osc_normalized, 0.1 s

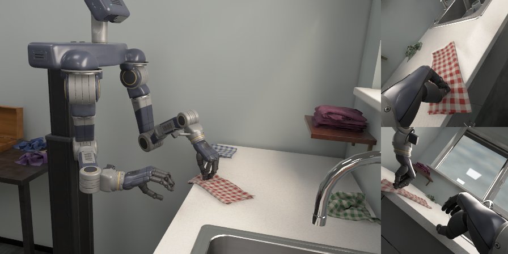R 383 -233 961, 73 26 -64, 60 21 77, 37, tips 15 21 124, 21 73 125, 4 73 125, -13 73 122, -28 76 109. L 466 8 926, 0 0 -100, -90 45 0, 0, tips 13 -48 122, 21 -47 125, 5 -52 126, -13 -47 121, -28 -49 109. Base. Camera 689 -1188 1442, -23 94 -25, 97 25 5

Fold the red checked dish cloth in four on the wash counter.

[0.000, 0.000, 0.000, 0.000, 0.000, 0.000, 0.22, 0.000, 0.000, 0.000, 0.000, 0.000, 0.000, 0.000, 0.000, 0.000, 0.000, 0.000, 0.000, 0.000, 0.000, 0.000, -0.011, -0.040, 0.000, 0.003, 0.003, 0.075, 1.00, 0.000, 0.000, 0.000, 0.000, 0.000, 0.000, 0.000, 0.000, 0.000, 0.000, 0.000, 0.000, 0.000, 0.000, 0.000, 0.000, 0.000, 0.000]
